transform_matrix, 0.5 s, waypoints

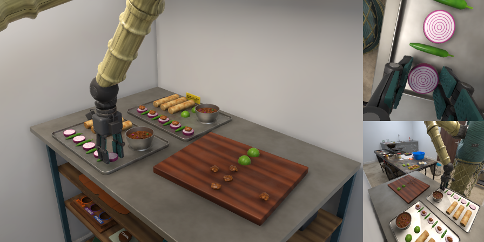R 602 -140 43, 0 0 -100, 97 -25 0, 44. Base. Camera -115 -866 639, 77 48 -43, 53 -85 0
matrix: 0.255 0.967 -0.004 0.602 0.967 -0.255 0.001 -0.140 0.000 -0.004 -1.000 0.043; gripper: 0.044
base: 0.000 0.000 0.000

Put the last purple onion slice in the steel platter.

matrix: 0.254 0.967 -0.004 0.602 0.967 -0.254 0.001 -0.140 0.000 -0.004 -1.000 0.025; gripper: 0.043
base: 0.001 0.000 -0.001
